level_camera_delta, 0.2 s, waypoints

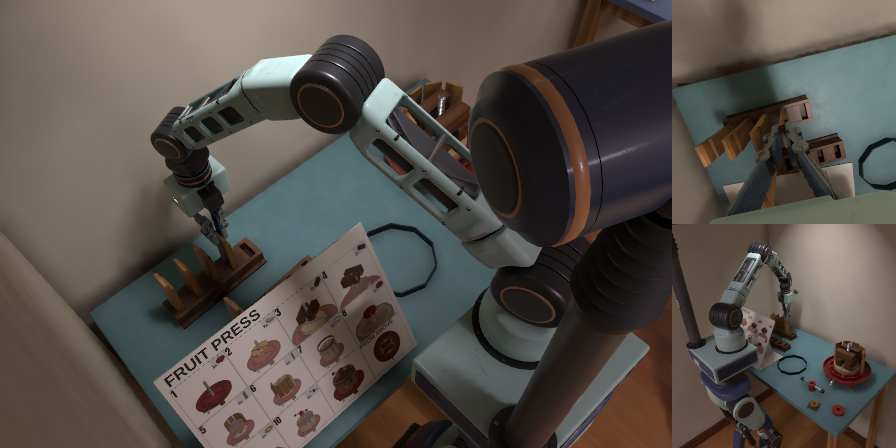R -301 992 680, -1 100 0, 72 1 69, 8. Base. Camera 1919, -5 82 57, 100 7 0

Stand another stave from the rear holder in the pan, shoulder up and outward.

R500486500500500500492 B500500500
